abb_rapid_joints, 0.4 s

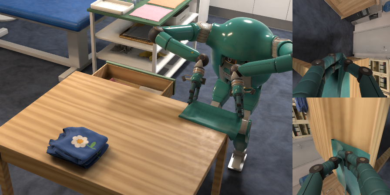R joints 124 65 -87 124 39 -74 -83, 616 -92 826, 79 10 -60, -60 0 -80, 0, tips 0 -4 146, 12 0 146, -12 5 148. L joints 138 56 -103 119 -131 95 106, 611 161 824, 74 37 -56, 61 0 79, 0, tips 0 2 145, 12 -3 147, -12 -4 148. Torso joints 270. Base. Camera 2281 456 1978, -75 -36 -55, -45 89 2
T_ROB_R: MoveAbsJ [124.2,65.5,-86.7,124.3,39.3,-74.0,-83.1], vmax, fine, tool0;
T_ROB_R: g_MoveTo 0.0;
T_ROB_R: Set_thumb [0.0,-4.5,145.5];
T_ROB_R: Set_index [11.5,-0.4,146.5];
T_ROB_R: Set_middle [-11.5,4.5,147.8];
T_ROB_L: MoveAbsJ [137.7,56.3,-103.4,119.0,-130.8,94.9,106.5], vmax, fine, tool0;
T_ROB_L: g_MoveTo 0.0;
T_ROB_L: Set_thumb [0.0,2.3,144.6];
T_ROB_L: Set_index [11.5,-3.2,147.0];
T_ROB_L: Set_middle [-11.5,-4.4,147.6];
Set_torso [270.0];
Set_base [0.0,0.0,0.0];

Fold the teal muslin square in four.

T_ROB_R: MoveAbsJ [124.0,65.1,-86.8,124.6,38.9,-74.6,-82.7], vmax, fine, tool0;
T_ROB_R: Set_thumb [0.0,11.5,136.9];
T_ROB_R: Set_index [11.5,-12.1,140.2];
T_ROB_R: Set_middle [-11.5,-10.9,140.0];
T_ROB_L: MoveAbsJ [137.5,56.4,-103.4,119.1,-130.9,94.9,106.6], vmax, fine, tool0;
T_ROB_L: Set_thumb [0.0,-13.7,135.7];
T_ROB_L: Set_index [11.5,10.5,139.7];
T_ROB_L: Set_middle [-11.5,11.7,139.9];
Set_base [0.0,-0.2,0.0];
